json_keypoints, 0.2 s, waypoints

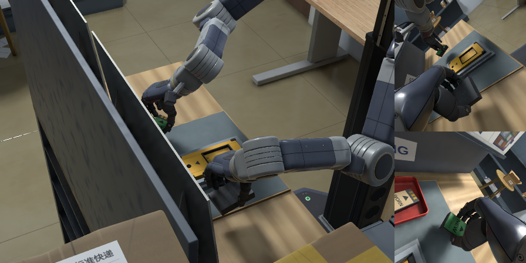R 560 -91 80, 1 0 -100, 58 -82 0, 39, tips 16 18 124, 21 72 125, 4 72 125, -13 71 121, -28 68 109. L 514 206 100, -1 0 -100, 1 100 0, 51, tips 15 -14 124, 21 -80 125, 4 -80 126, -13 -76 122, -28 -75 109. Base. Camera 977 917 1020, -35 -66 -66, -89 45 1
{"right": {"points": [558.3, -91.5, 200.1, 543.1, -67.1, 79.9, 576.9, -115.0, 80.2], "thumb": [16.1, 18.4, 124.3], "index": [20.6, 72.4, 125.4], "middle": [4.2, 71.7, 125.4], "ring": [-12.7, 70.6, 121.4], "little": [-27.9, 67.8, 109.4]}, "left": {"points": [515.1, 206.5, 220.5, 514.5, 241.6, 100.3, 514.0, 170.5, 100.6], "thumb": [15.2, -14.0, 124.1], "index": [21.0, -80.0, 125.3], "middle": [4.5, -80.0, 125.9], "ring": [-12.5, -75.5, 121.5], "little": [-27.5, -75.1, 109.2]}, "base": [0.0, 0.0, 0.000]}

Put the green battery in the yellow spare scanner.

{"right": {"points": [549.0, -77.5, 216.7, 533.1, -63.3, 96.5, 566.1, -92.1, 96.8], "thumb": [16.1, 40.0, 119.5], "index": [20.2, 61.0, 122.7], "middle": [4.6, 63.9, 123.2], "ring": [-12.4, 68.9, 121.6], "little": [-27.8, 67.7, 109.4]}, "left": {"points": [514.7, 206.5, 220.5, 514.0, 234.0, 100.4, 513.6, 178.0, 100.6], "thumb": [17.4, -54.0, 112.2], "index": [20.3, -57.2, 120.5], "middle": [4.0, -65.0, 121.4], "ring": [-12.1, -72.3, 121.4], "little": [-27.5, -75.0, 109.2]}, "base": [-0.1, -0.1, 0.000]}
